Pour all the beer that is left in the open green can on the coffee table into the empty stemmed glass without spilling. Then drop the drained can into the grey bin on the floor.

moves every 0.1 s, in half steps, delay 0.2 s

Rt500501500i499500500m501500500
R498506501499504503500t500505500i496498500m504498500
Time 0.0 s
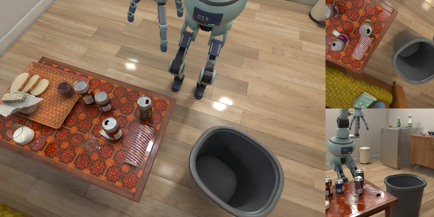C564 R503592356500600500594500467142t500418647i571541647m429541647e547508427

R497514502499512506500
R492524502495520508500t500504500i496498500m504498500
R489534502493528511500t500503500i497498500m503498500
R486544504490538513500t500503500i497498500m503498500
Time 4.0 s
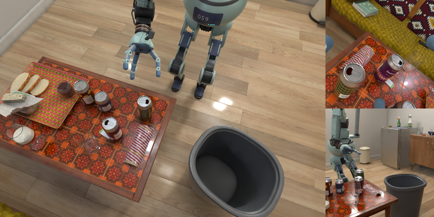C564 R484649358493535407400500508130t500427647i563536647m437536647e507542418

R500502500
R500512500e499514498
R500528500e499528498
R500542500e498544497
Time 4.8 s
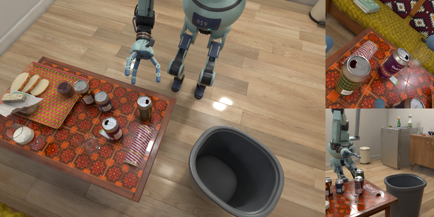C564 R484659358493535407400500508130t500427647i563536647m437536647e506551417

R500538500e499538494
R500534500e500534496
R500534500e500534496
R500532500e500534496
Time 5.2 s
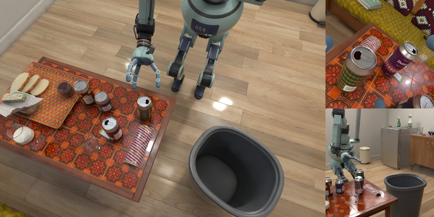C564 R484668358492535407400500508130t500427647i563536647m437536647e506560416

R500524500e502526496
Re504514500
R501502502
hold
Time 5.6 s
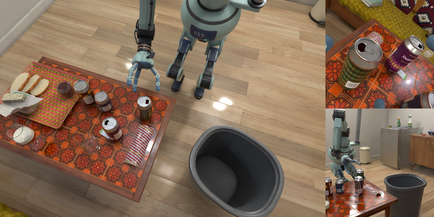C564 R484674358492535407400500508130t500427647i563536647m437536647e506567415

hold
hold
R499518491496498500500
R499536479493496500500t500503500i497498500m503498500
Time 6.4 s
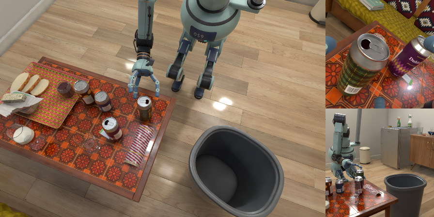C564 R484682353496529404400500504122t500432647i560535647m440535647e503577412

R502556450488494500500i497498500m503498500
R501546455491496501500t500502500i496497500m504497500
R500532465t500503500
R501520476t500503500i496498500m504498500
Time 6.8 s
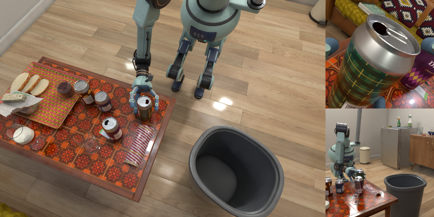C564 R483695341501519402400500499116t500434647i557533647m443533647e500597405

R501510486500500500500t500503500i497498500
Rt500503500i498499500m502499500
R500500500t500501500m501500500
Rt500503500i494496500m506496500
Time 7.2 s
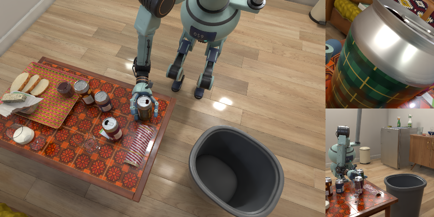C564 R484699337501517402400500499107t500438647i553530647m447531647e501604403

Rt500503500i496498500m504498500
Rt500511500i490494500m510494500
Rt500510500i490494500m510494500
Rt500508500i490494500m510494500
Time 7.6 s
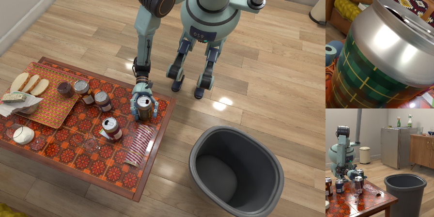C564 R483699337501517402400500499097t500442647i548528647m452528647e501604403

Rt500506500i490494500m510494500
Rt500507500i489494500m510494500
Rt500511500i489494500m511494500
Rt500499500i489494500m511494500
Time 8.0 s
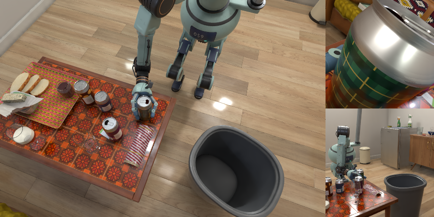C564 R483699337501517402400500499071t500453647i536520647m464521647e501604403

Rt500502500i497498499m504497499
Rt500510498i491495496m509493496
Rt500518496i485491492m516490492
Rt500518495i484490492m517489492
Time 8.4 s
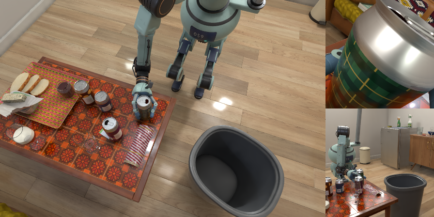C564 R483699337501517402400500499054t500456647i526515646m473517646e501604403

Rt500520495i487490494m514488493
Rt500519495i494492498m507489497
Rt500517496i498493500m504489498
Ri499493500m503488498
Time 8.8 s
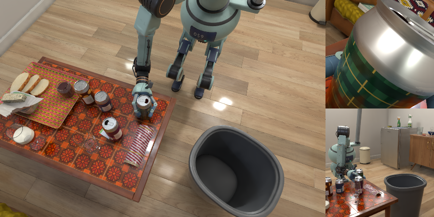C564 R483699337501517402400500499033t500462645i512510640m486514641e501604403

R500498500
R500486500t500517496i498491498m503486497
R500470500
R498452501
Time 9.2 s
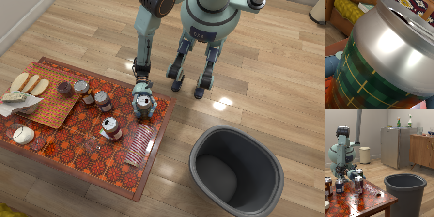C564 R483699337501517402400500499034t500462645i513511642m486514642e501604403

R496436498
R492420498500504500500i500491499m502486497
R487406498500508500500
R477402498500512500500
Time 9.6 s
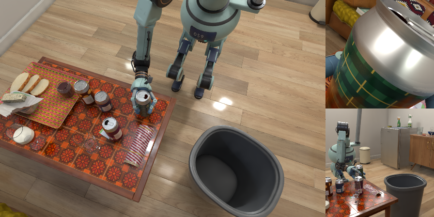C564 R483687337501517402400500499033t500462645i513510641m485513642e503595404

R468404494500516500500m501485497
R452414490501522502500
R439428488503528505500
R431446486507528512500t500519495i501491499m501485497
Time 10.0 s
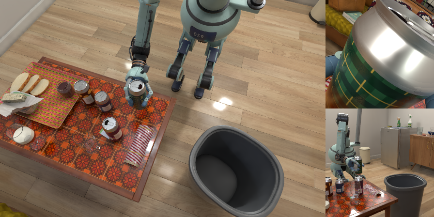C564 R477667336490517402400500510034t500462645i513510642m485512642e508576407

R431462486510526517500
R429474487514526522500
R432484488516524523500
R435492486519522523500i502490499m500485497
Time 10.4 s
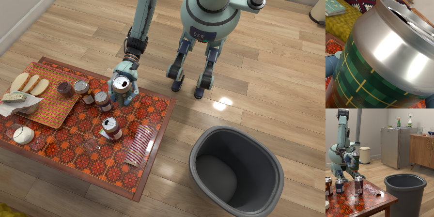C564 R462656333469521407405489529034t500462645i513510642m485512643e513566409

R437496485520520525500
R437498485522518524500
R435502486524518523500
R435504486524518520500
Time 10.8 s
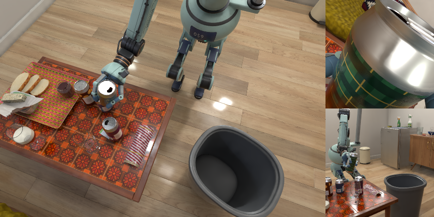C564 R447654331451526416414468540034t500461645i514509642m484512643e515564408

R434506484525518522500i503490499
R434506484525516522500
R431510484527516521500
R428510483527516521500
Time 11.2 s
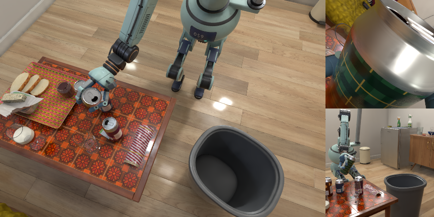C564 R432655328437530429426448543034t500461645i515509643m485512643e514568406

R428512483529516520500
R434512484525514518500
R445512487520510513500
R458512488517506508500
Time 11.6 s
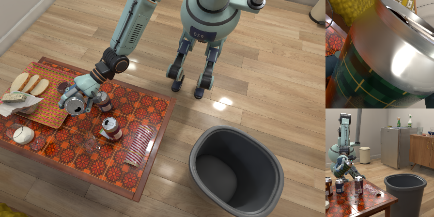C564 R416657325425533443440430538034t500461645i515509643m485512643e512576403

R469510491513504506500m499486498
R483504496
R496500500501502502500
hold
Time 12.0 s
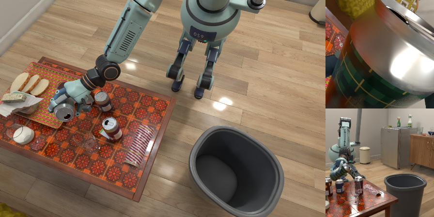C564 R408659323421534449446423533034t500461645i515509643m485512643e509585401

hold
R503508493508502509500
R507514489519504519500
R511522484524504523500
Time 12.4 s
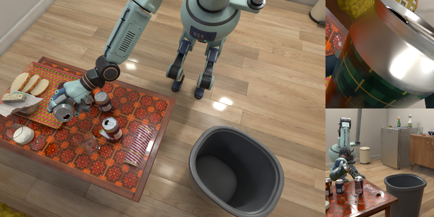C564 R407659323420533450447422533035t500461645i515509643m485512643e509586401

R510524482524502523500
R512526481524502520500t500521495i489494494m511490494
R511524484525504518500
R509514488522502517500
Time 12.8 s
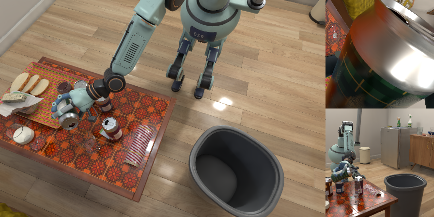C564 R409664320414528457461410519034t500461645i515509643m485512643e511593397

R505506492521500515500
R502498496519500512500
R503494498515500509500
R502494499512500509500
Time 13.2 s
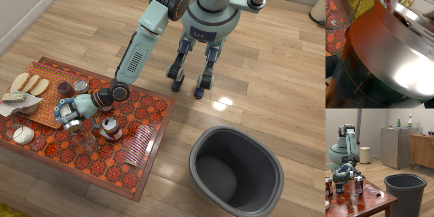C564 R411667317410524463473404504028t500463645i508509639m490513641e513600394

R498494501511500507500
R499494503510500505500
R499494503510500505500
R499496503510500505500
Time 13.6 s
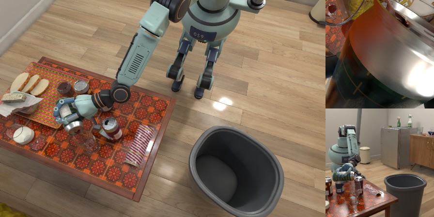C564 R411665317409522465479402495028t500463645i507509639m490513641e513601393

R498496501508500505500
R500496500507500503500
R502496499507500503500
R502496499505500504500
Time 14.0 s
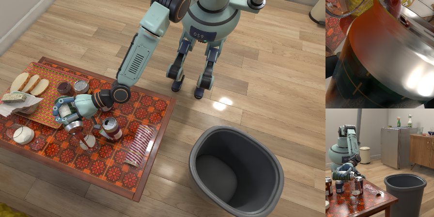C564 R410664318408520466482402488027t500463645i507509639m490513641e513601393

R501496497504500502500
R501496497506500501500
R502496499507500503500
R502498499
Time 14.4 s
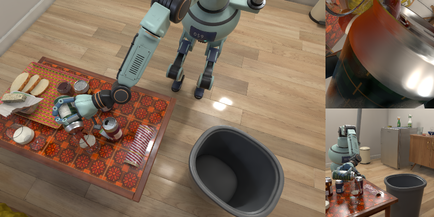C564 R411664317408520467485402485027t500463645i507509639m490514641e514602393

R502498499504500502500
R501496497505500504500
R501496497505500504500
R502498499506500501500
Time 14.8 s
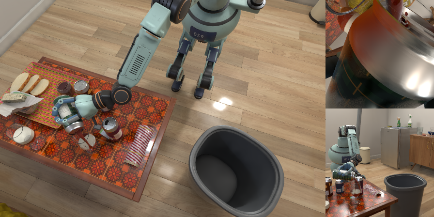C564 R411663317407519468487403481027t500463645i507509639m490514641e514602392

R503496498507500503500
R502496496507500503500
R502496496508500505500
R502494496508500505500
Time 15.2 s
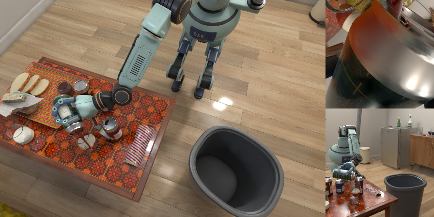C564 R411662317407518468489403477027t500463645i507509639m490514641e515602392

R502494496508500505500
R502492496509500506500
R504492495510500505500
R503492493511500507500
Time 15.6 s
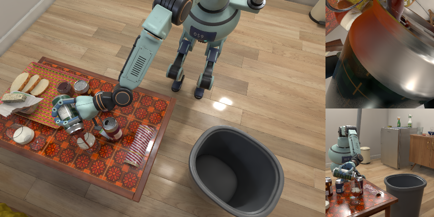C564 R412661316406516469493405471027t500463645i507509639m490514641e515603392

R503490493512500509500
R505490492515500509500
R507488489517500508500
R508488486518500510500
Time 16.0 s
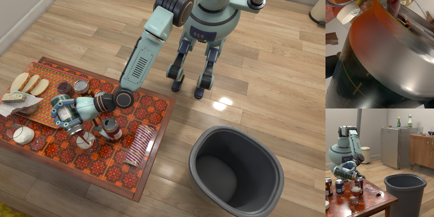C564 R412659314405514471498407462027t500463645i507509639m490514641e516604391

R509486485519500512500
R511486484519500512500
R509486485519500512500
R508490486519500512500
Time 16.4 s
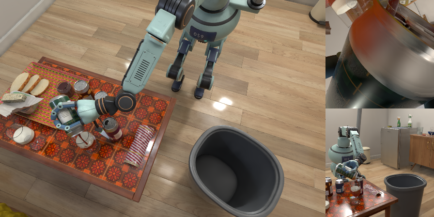C564 R414656311404510473505414450027t500463645i507509639m490514641e517606390

R507492489516500511500
R506496491511500507500
R505496492509500506500
R502498496508500505500
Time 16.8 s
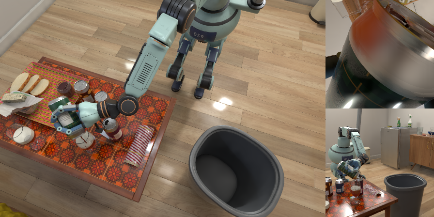C564 R416654309404506474512422439027t500463645i507509639m490514641e519609388

R501498497
hold
hold
hold
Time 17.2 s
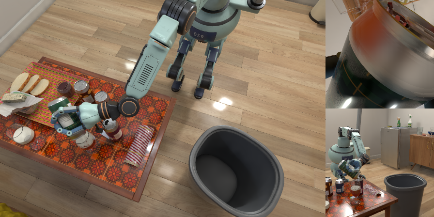C564 R416653308404505474514425436027t500463645i507509639m490514641e519610388

hold
hold
hold
hold
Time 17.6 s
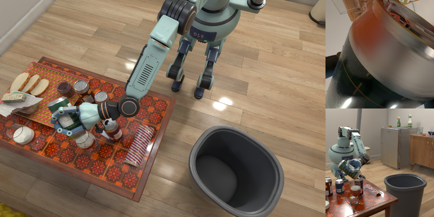C564 R416653308404505474514425436027t500463645i507509639m490514641e519610388

hold
hold
hold
hold
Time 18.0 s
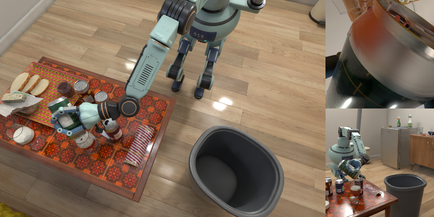C564 R416653308404505474514425436027t500463645i507509639m490514641e519610388

hold
hold
hold
hold
